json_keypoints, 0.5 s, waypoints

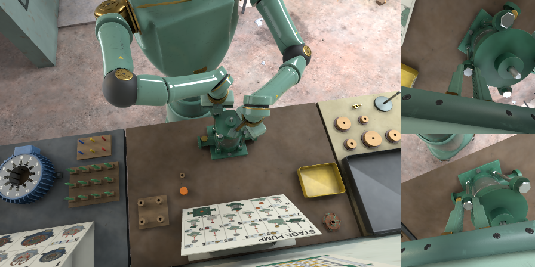R 357 -25 212, 0 0 -100, 38 92 0, 18. L 475 42 213, 0 1 -100, -100 -8 0, 18. Base. Camera 727 -230 1078, -34 13 -93, 40 92 -2
{"right": {"points": [356.7, -25.4, 332.4, 349.6, -43.1, 212.4, 364.4, -7.5, 212.5]}, "left": {"points": [475.4, 41.1, 333.2, 456.4, 40.3, 213.2, 494.4, 43.5, 213.2]}, "base": [0.0, 0.0, 0.000]}

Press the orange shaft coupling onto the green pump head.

{"right": {"points": [356.5, -25.4, 340.4, 347.3, -48.6, 220.4, 366.7, -2.0, 220.5]}, "left": {"points": [475.3, 41.0, 337.2, 450.4, 39.7, 217.1, 500.4, 44.2, 217.2]}, "base": [-0.1, 0.0, 0.000]}
